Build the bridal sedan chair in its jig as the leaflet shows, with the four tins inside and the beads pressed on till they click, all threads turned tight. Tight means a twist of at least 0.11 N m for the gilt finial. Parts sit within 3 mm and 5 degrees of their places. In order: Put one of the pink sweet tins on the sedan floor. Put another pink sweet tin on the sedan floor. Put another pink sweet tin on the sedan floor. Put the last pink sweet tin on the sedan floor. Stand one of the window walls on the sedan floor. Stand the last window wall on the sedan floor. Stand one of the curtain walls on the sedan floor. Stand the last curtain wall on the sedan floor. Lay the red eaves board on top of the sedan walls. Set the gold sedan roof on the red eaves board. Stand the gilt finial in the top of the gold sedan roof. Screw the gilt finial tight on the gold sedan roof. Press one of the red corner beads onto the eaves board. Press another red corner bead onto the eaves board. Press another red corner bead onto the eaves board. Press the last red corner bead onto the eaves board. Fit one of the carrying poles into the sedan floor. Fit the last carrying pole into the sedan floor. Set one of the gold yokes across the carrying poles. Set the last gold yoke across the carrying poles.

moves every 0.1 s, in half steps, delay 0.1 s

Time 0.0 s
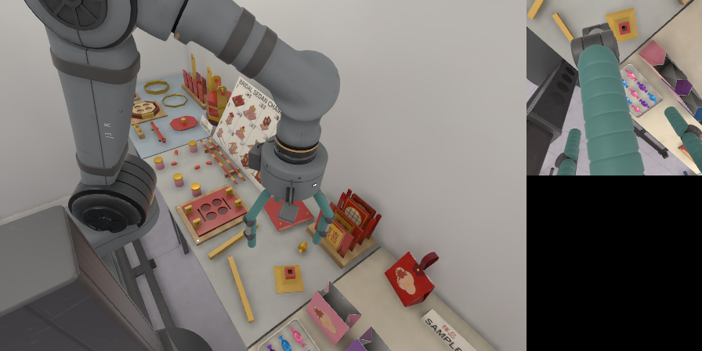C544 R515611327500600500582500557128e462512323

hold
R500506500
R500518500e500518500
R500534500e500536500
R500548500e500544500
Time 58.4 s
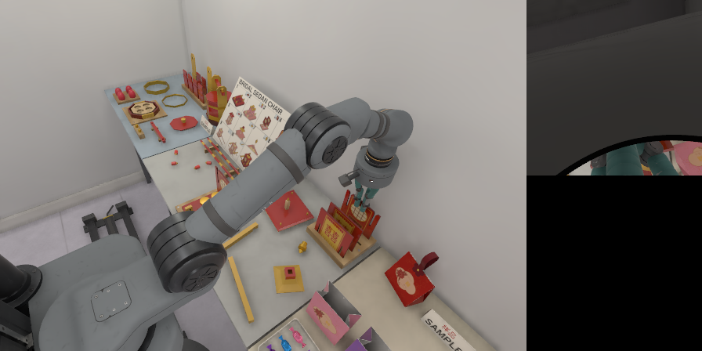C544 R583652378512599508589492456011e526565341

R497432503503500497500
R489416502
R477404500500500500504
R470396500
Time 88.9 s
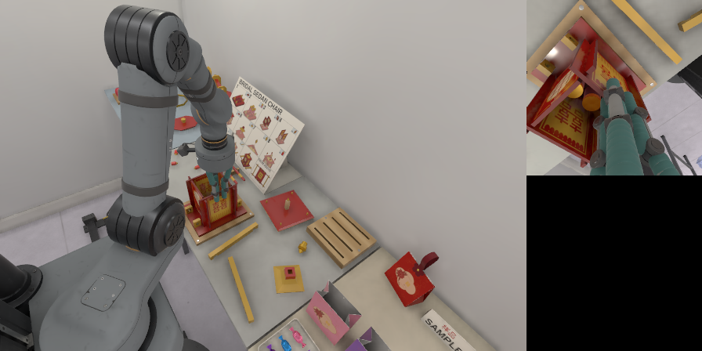C544 R475653384499600500556500417017e463534348

hold
hold
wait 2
R502478501
R504458501500500500510
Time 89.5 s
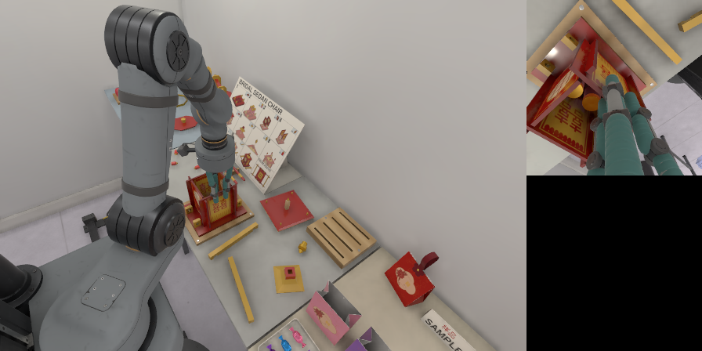C544 R475652384499600500556500417022e463534348

R514460503
R526472505
R543480511498502499500
R556482516498506499500
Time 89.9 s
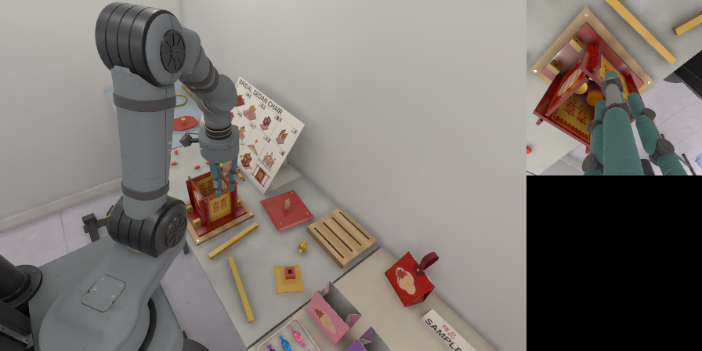C544 R479645385499600500556501417032e463532343

R572484519500506500500
R582486521500506500500
R571492517500506500500
R553498512
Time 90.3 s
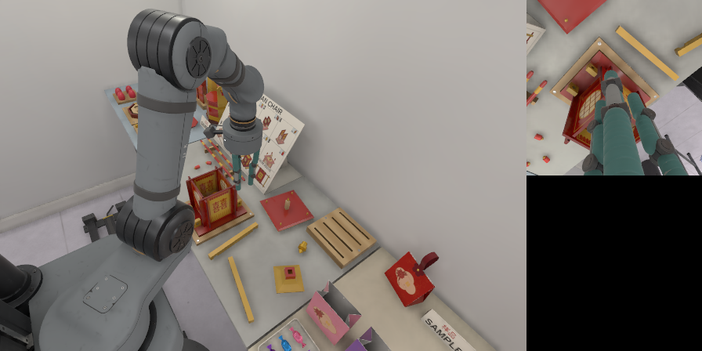C544 R494641389499600499552500415032e471534345

R545502512501504498500
R550506514
R566522517501506498500
R580538520501508498500
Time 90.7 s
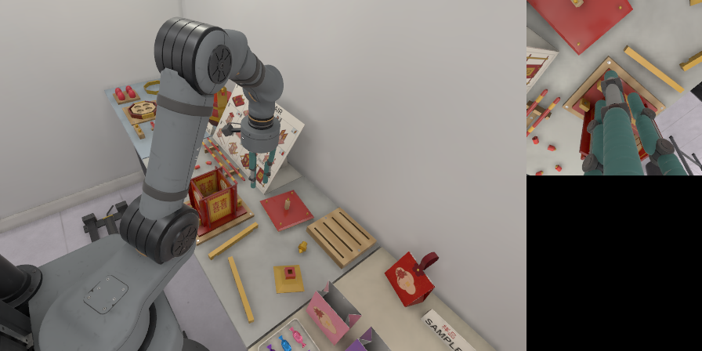C544 R505642392499600499550500413032e478537348

R584554521
R580562520503506499500
R574566520503506499500
R568564518503506499500
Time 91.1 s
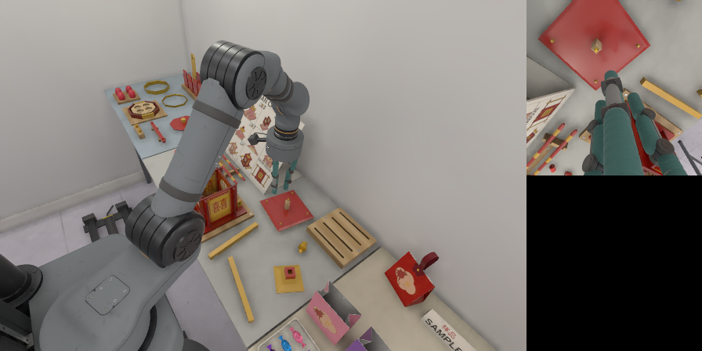C544 R522654396499600499545499411032e491547356

R547556512
R525542507501502498500
R507520505
R501506503
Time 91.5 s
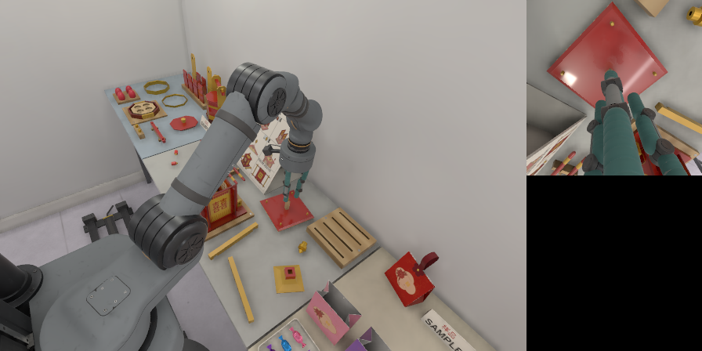C544 R531665398499600499543499410032e501557361

hold
hold
R498516499
R498534499502500501500
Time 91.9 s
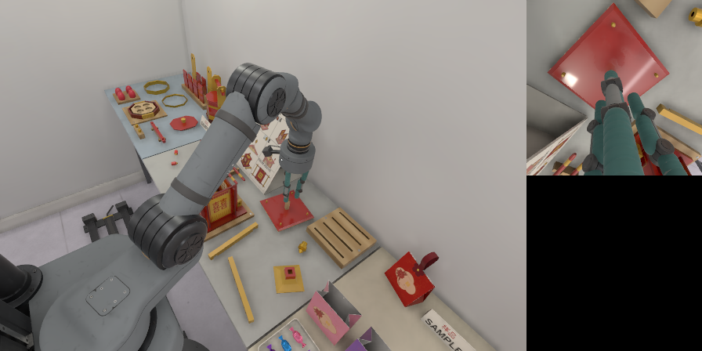C544 R531665398500600499543499410032e501557361

R498544499
R500544500
R500540500
R499534502
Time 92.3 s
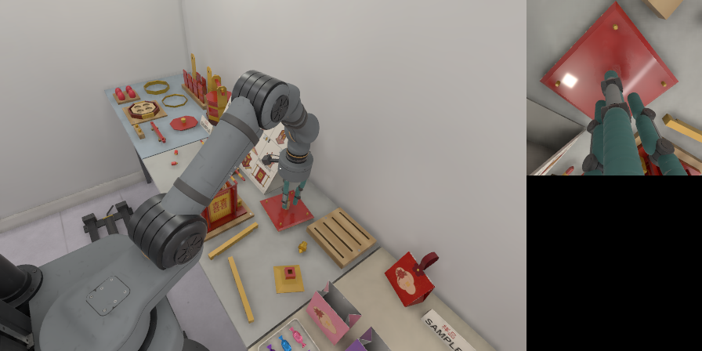C544 R531675398499600500543500410032e503561363

R500520500
hold
R500500500
R500500500500500500475
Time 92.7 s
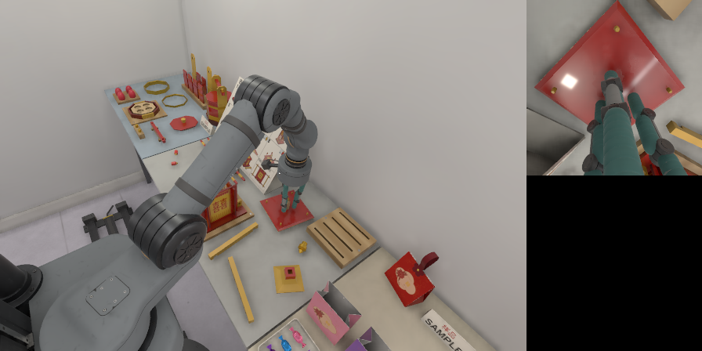C544 R531678398500600500543500410032e504564364

hold
hold
hold
hold
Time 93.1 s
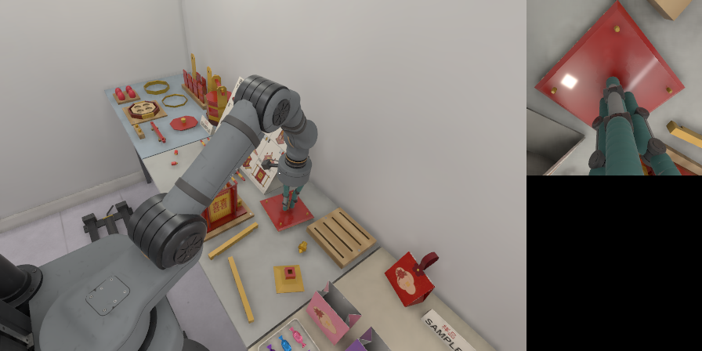C544 R531678398500600500543500410015e504564365

hold
hold
hold
hold
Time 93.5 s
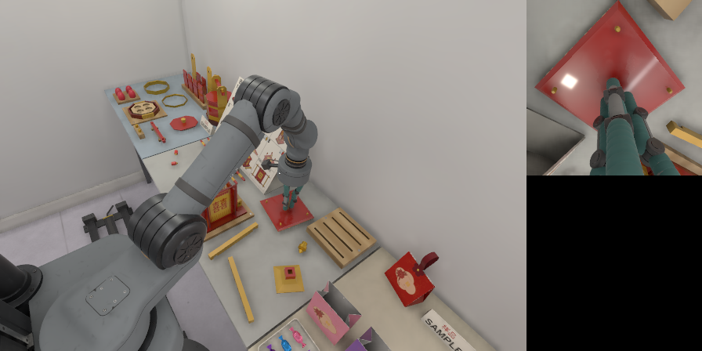C544 R531678398499600500543500410014e504564365

hold
R500476500
R498450499
R494422500
R489404500
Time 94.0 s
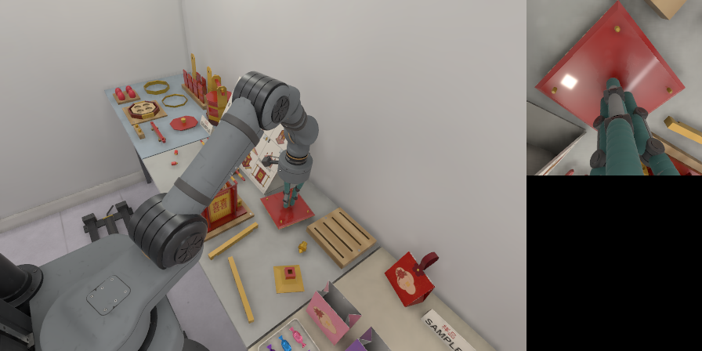C544 R531673398500600500543500410014e502561363

R485396499
R482396498500498500500
R471398498
R456406497498496499500
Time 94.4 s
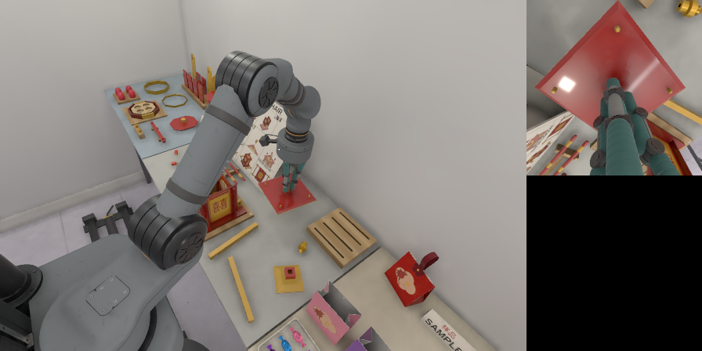C544 R528652398500600501544501410014e496550356

R431430497497494501500
R408456495497494501500
R396480493497494501500
R390492493500492500500
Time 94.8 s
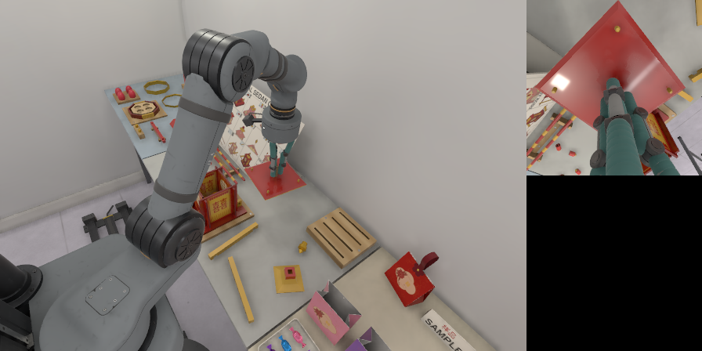C544 R514637397500600500547500412014e484540351

R390500493499492502500
R392500493499492502500
R392500493497492501500
R394498494498492499500
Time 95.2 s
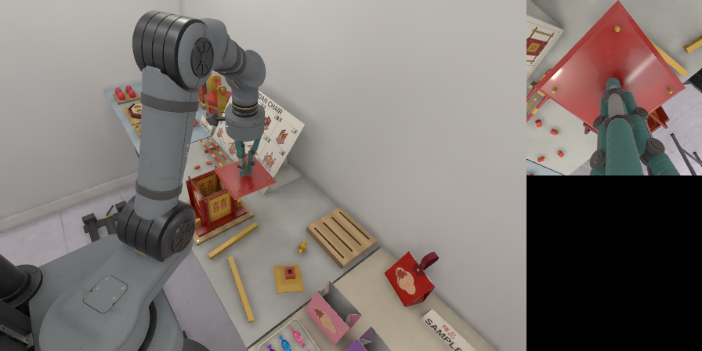C544 R491636395500600501552500414014e470535347

R405498494499494502500
R421502495499494502500
R453514496
R479524499
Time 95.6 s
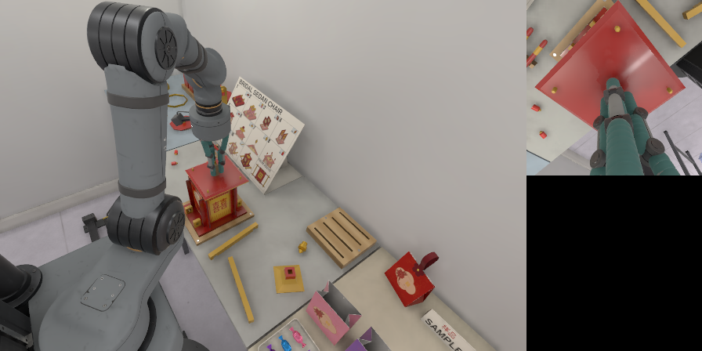C544 R471636394501600500556500417014e459532344

R494518500
R500506500
hold
hold
